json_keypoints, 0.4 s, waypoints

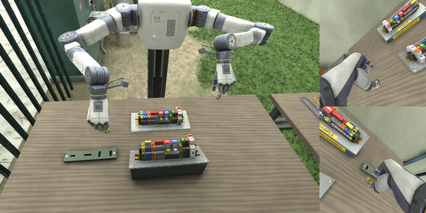R 685 -301 85, 0 -1 -100, 100 0 0, 1, tips 15 35 124, 16 58 125, 7 44 66, -10 41 59, -21 41 53. L 560 200 153, 0 0 -100, -100 0 0, 26, tips 15 -18 124, 15 -75 125, 7 -43 74, -10 -40 66, -21 -40 59. Base. Camera 1140 -158 693, -68 11 -72, 11 99 5
{"right": {"points": [684.5, -299.7, 204.6, 674.4, -300.5, 84.6, 695.2, -300.6, 84.7], "thumb": [15.2, 35.3, 124.1], "index": [15.9, 58.1, 125.2], "middle": [6.6, 44.3, 65.5], "ring": [-9.7, 40.8, 59.0], "little": [-21.4, 40.6, 53.2]}, "left": {"points": [559.5, 199.9, 272.7, 536.4, 199.6, 152.7, 582.8, 199.6, 152.7], "thumb": [15.1, -17.8, 124.0], "index": [15.2, -74.9, 125.5], "middle": [6.7, -43.5, 74.0], "ring": [-9.6, -40.0, 66.2], "little": [-20.9, -39.5, 59.2]}, "base": [0.0, 0.0, 0.000]}

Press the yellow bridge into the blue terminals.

{"right": {"points": [630.1, -200.9, 218.0, 619.8, -201.2, 98.0, 639.8, -201.2, 97.9], "thumb": [16.0, 41.8, 122.1], "index": [16.8, 51.9, 123.3], "middle": [6.5, 44.2, 65.2], "ring": [-9.7, 41.7, 58.1], "little": [-21.0, 40.6, 53.0]}, "left": {"points": [559.3, 199.8, 272.7, 536.3, 199.6, 152.7, 582.6, 199.5, 152.7], "thumb": [14.9, -17.1, 124.0], "index": [15.1, -75.4, 125.5], "middle": [6.7, -43.4, 73.4], "ring": [-9.7, -40.0, 65.9], "little": [-20.7, -39.5, 59.3]}, "base": [0.0, -0.1, 0.000]}
